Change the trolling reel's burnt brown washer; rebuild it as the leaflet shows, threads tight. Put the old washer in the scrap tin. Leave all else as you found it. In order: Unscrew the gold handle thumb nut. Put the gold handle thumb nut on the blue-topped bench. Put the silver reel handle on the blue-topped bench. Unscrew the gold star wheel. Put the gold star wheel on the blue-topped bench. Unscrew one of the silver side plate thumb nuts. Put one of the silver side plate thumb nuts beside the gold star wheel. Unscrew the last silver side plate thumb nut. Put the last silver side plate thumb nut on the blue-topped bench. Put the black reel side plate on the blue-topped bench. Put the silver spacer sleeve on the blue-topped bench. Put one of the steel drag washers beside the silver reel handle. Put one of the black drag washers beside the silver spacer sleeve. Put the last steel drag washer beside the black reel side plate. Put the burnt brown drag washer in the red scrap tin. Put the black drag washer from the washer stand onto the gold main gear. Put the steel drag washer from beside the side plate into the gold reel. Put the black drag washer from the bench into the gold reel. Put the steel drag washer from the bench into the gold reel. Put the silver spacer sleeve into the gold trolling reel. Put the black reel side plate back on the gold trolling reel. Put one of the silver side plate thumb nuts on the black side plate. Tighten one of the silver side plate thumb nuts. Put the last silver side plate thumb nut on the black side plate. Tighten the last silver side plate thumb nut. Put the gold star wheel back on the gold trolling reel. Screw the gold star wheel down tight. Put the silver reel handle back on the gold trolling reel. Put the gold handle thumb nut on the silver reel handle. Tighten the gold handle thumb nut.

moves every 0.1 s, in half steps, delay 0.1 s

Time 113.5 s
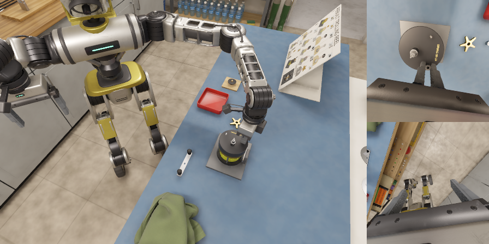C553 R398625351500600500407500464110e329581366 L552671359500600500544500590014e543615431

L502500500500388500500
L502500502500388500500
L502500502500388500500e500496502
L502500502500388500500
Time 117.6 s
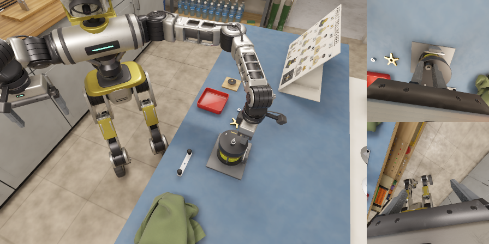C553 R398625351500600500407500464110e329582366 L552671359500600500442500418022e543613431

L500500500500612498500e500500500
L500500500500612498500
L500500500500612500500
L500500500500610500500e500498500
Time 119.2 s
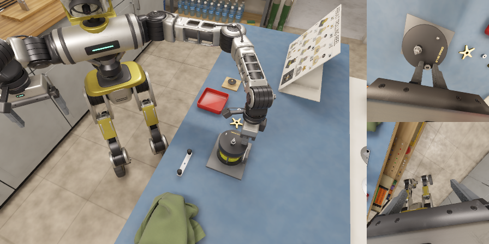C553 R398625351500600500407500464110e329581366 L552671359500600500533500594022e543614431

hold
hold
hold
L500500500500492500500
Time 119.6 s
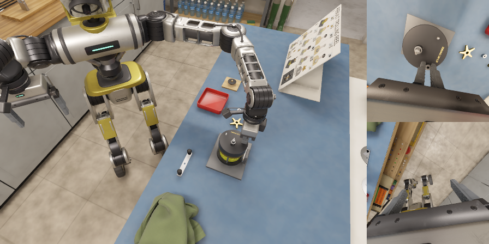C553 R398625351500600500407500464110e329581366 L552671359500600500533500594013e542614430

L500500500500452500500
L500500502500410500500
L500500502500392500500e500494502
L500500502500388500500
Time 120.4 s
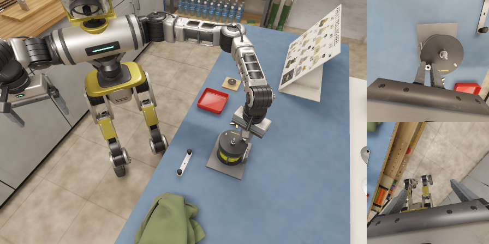C553 R398625351500600500407500464110e329582367 L552671359501600499417501555013e543614431

L500500502500388502500
L500500502502388500500e498494498
L500500502502388500500
L500500502500388500500
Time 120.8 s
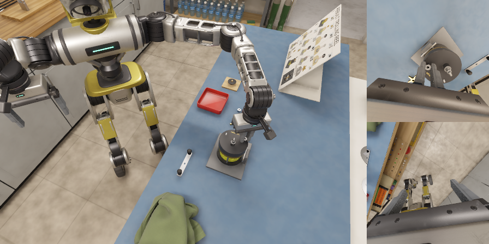C553 R398625351500600500407500464110e329582367 L552671359500600500407500463013e542613431

L500500502500390500500
L500500502500390502500e500494500
L500500502500388502500
L500500502500388500500
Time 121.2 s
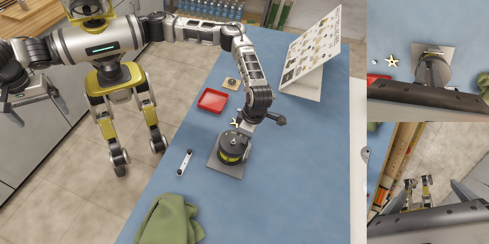C553 R398625350500600500407500464110e329582367 L552671359500600500457500410013e542613431

L500500502500388500500
L500500502500388500500e500496502
L500500502500388500500
L500500502500388500500
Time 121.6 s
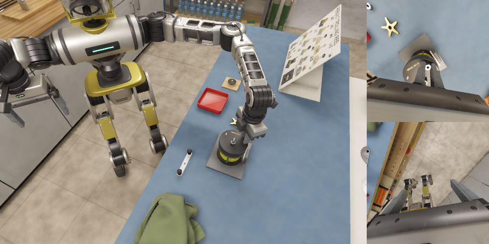C553 R398625350500600500407500464110e329582367 L552671359500600500540499408013e542613431

L500500502500388500500e500496502
L500500502500396502500
L500500502500436500500
L500500502500478500500
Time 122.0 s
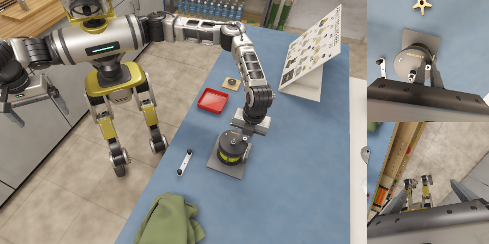C553 R398625351500600500407500464110e329582367 L552671359500600499593500464013e542612431

hold
hold
L500500502502502500510
L500500502502502500509
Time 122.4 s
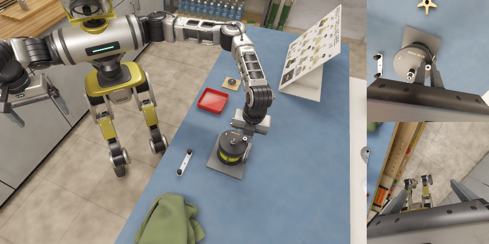C553 R398625351500600500407500464110e329582367 L552671359500600499595499468014e542613431

L500500500500500500500
hold
L500500500500526500500
L500500500500572500500e500498500
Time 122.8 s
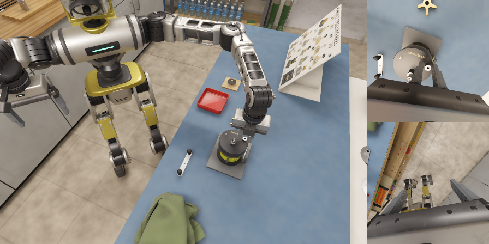C553 R398625351500600500407500464110e329582367 L552671359500600500594500465022e542613431

L500500500500602500500
L500498500500610500500
L500500500500612500500e500498500
L500502500500612500500
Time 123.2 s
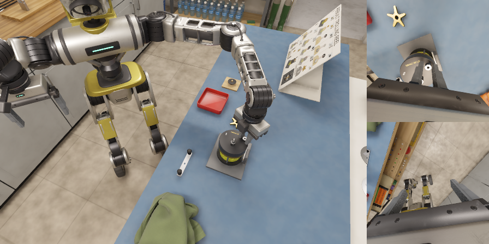C553 R398625351500600500407500464110e329582367 L552671359500600500544500410022e542613431

L500500500500612500500
L500500500500612500500
L500500500500610500500e500500498
L500500500500610500500
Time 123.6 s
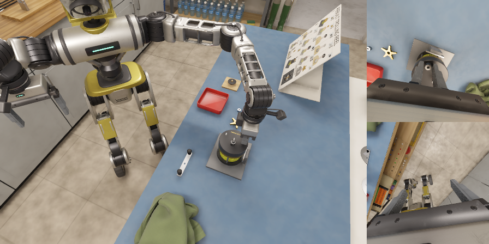C553 R398625351500600500407500464110e329582367 L552671359500600499460500408022e543614431

L500500500500612500500
L502500500502612498500
L502500500500612498500e500498498
L500500500500612500500
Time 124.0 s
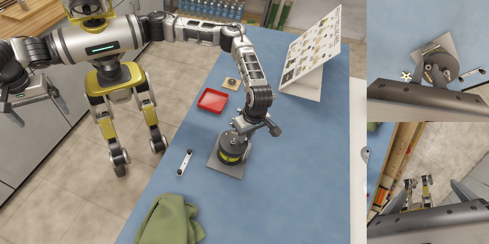C553 R398625351500600500407500464110e329581366 L552671359500600500405500470022e543614431

L500500500500610500500
L500500500500610500500e498498498
L500500500500612500500
L500498500500612500500
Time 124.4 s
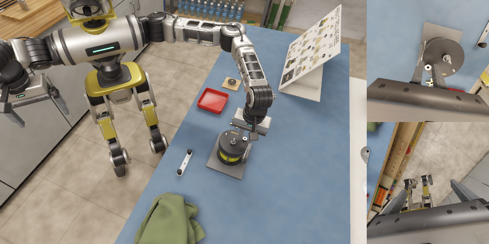C553 R398625351500600500407500464110e329582367 L552671359500600500414500552022e542614431

L500498500500612500500
L500500500500612498500e500496498
L500502500500612498500
L500500498500612500500
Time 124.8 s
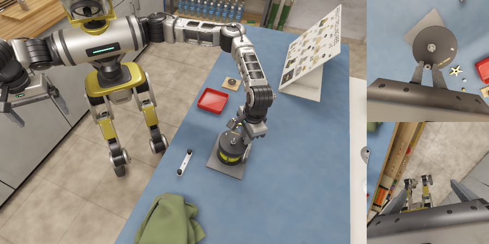C553 R398625351500600500407500464110e329582367 L552671359500600500484500599022e542614431

L500502500500586500500
L500500500500540500500
hold
hold
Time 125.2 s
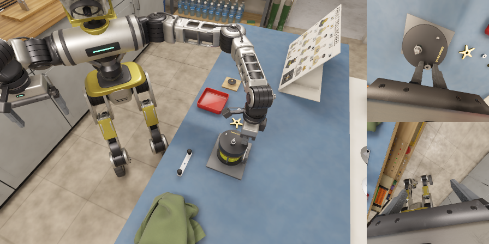C553 R398625351500600500407500464110e329582367 L552671359500600500533500594022e543615431

L500500500500500500487
hold
hold
hold
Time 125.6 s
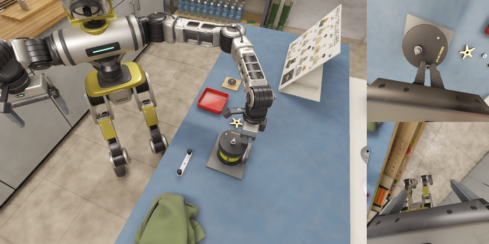C553 R398625351500600500407500464110e329582367 L552671359500600500533500594013e542615431

L500500500500492500500
L500500502500454500496e500492498
L500500502500412500504
L500500502500396500500
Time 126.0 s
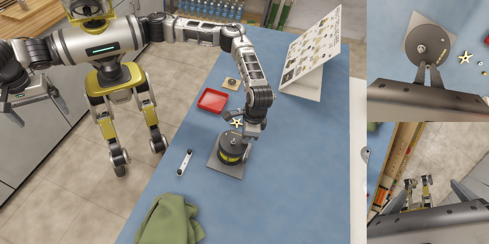C553 R398625351500600500407500464110e329582367 L552671359500600500509500600013e542614431

L500500502500394500500
L500500502500392500500e500496498
L500500500500392500500
L500500500500392500500
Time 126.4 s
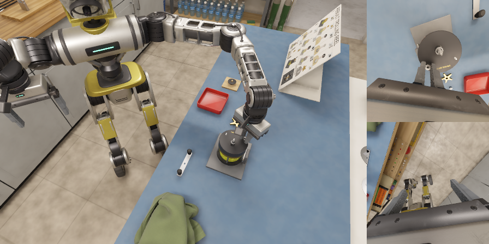C553 R398625351500600500407500464110e329582367 L552671359500600500433500574013e543614431

L500500500500392500500
L500500500500394500500e500496504
L500500500500394500500
L500500500500392500500
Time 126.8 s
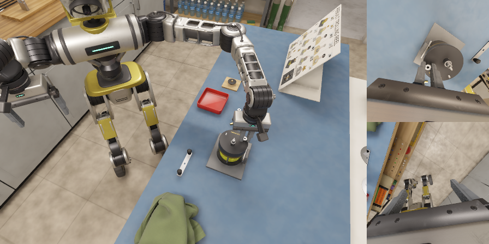C553 R398625351500600500407500464110e329581366 L552671359500600500400500502013e542614431

L500500500498392500500e500494500
L500500500498392500500
L500500500500392500500
L500500500500394502500
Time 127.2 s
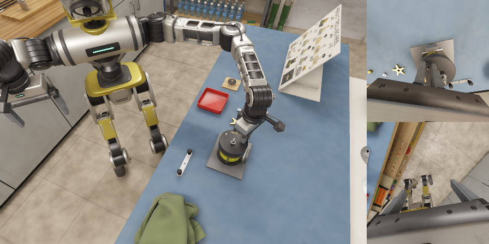C553 R398625351500600500407500464110e329582367 L552671359501600500431500427013e542613431

L500500500500394500500
L500500500500392500500e500494502
L500500500500392500500
L500500500500392500500
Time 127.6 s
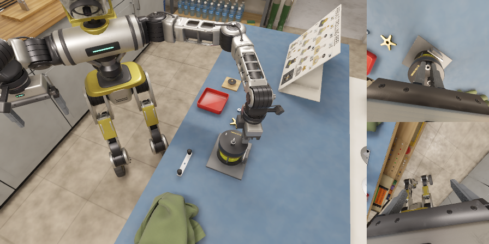C553 R398625351500600500407500464110e329582367 L552671359500600500506500400013e542613430

L500500500500392500500
L500500500500394500500e500496504
L500498500500402500500
L500496500500438500500
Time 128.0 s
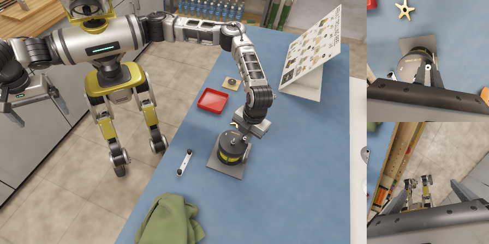C553 R398625351500600500407500464110e329582367 L552671359500600500577500436013e542613430

L500496500
L500496500
L500498500500500500500
hold
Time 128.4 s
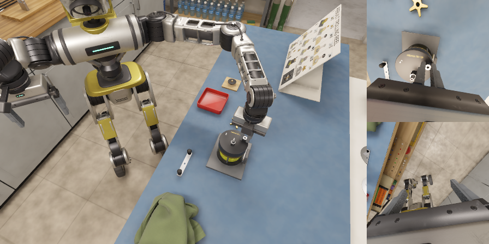C553 R398625351500600500407500464110e329582367 L552670359500600500587500451013e542612430

hold
L500484500
L500468500
L500462500
L500462502
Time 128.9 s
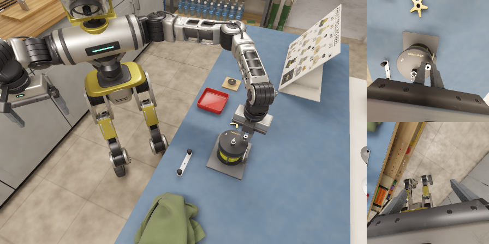C553 R398625351500600500407500464110e329582367 L552667359500600500587500451013e542611430

L502460502500502500500
L507460511500506500500e501482510
L527472537500512500500e509482533
L549484563500518500500e517494558
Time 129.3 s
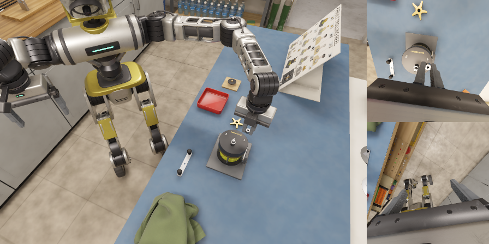C553 R398625351500600500407500464110e329582367 L552658360500600500586500449013e542608431

L559494578500520500500
L561498580500520500500
L563500580502520500500
L563500582502520500500
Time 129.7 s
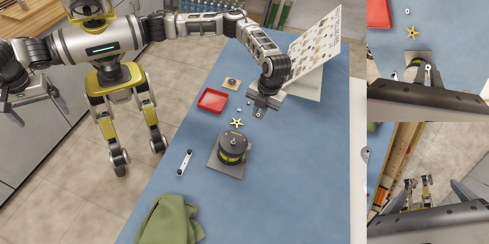C553 R398625351500600500407500464110e329582367 L565656376500600499578499437013e546608446

L563500582500520500500
L561502582500520500500
L561512580500522500500
L557528575500524500500
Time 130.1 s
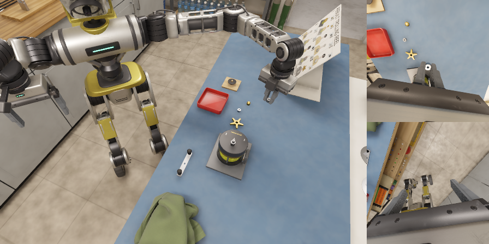C553 R398625351500600500407500464110e329582367 L578656394500600500567500426013e547611459

L549552563500526498500
L538574550502528498500
L525588530502526500500
L513598513500522500500
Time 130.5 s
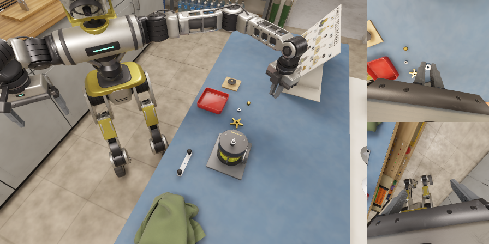C553 R398625351500600500407500464110e329582367 L589667408500600500551500414013e547615467

L504600504498520500500e502512496
L500596502498520500500e503510488
L500578500500516498500e501510486
L500558500500510498500
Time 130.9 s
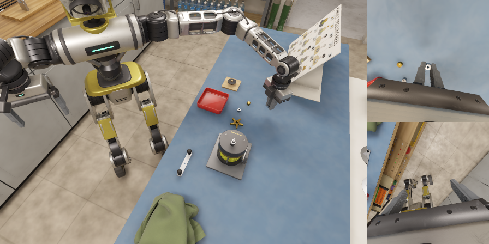C553 R398625351500600500407500464110e329581366 L591689410500600500536500407013e547618465

L498536500
L500520500500502500500
L500508500
hold
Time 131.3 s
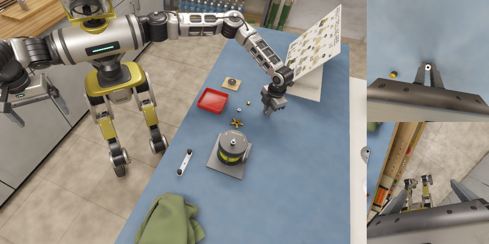C553 R398625351500600500407500464110e329582367 L591698410500600500531500405013e547620463

hold
hold
L500500500500500500514
hold
hold
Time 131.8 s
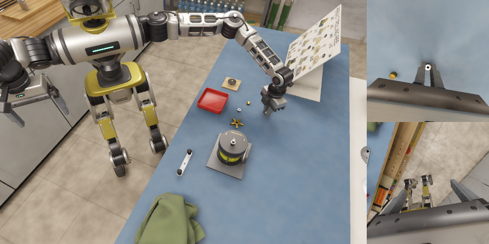C553 R398625351500600500407500464110e329582367 L591698410500600500531500405025e547620463

hold
L500486500
L500464500500502500500
L500436500500508500500
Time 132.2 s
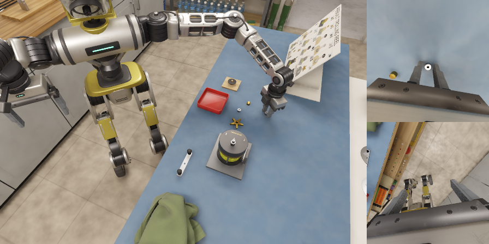C553 R398625351500600500407500464110e329582367 L591697410500600500531500405027e547620464

L500412498500516500500
L498398498500520500500
L494394495500522502500
L485400487500524502540
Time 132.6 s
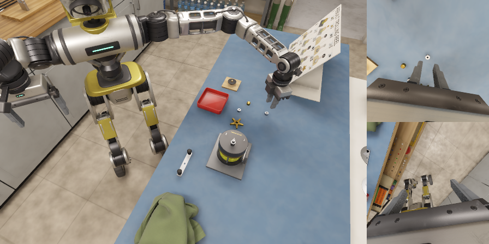C553 R398625351500600500407500464110e329582367 L591679410501600500521500402027e547617467

L471410469500526500540
L454428450502528500540e500480474
L440452434502526500540e501478466
L430474425500524500535e502482460
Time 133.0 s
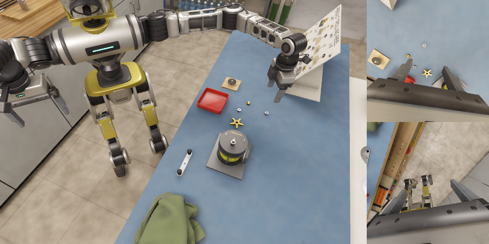C553 R398625351500600500407500464110e329582367 L584659404500600500501500400076e547613465

L429492423500522500500
L429500421500522500500
L427500421500520502500
L427500423500520502500
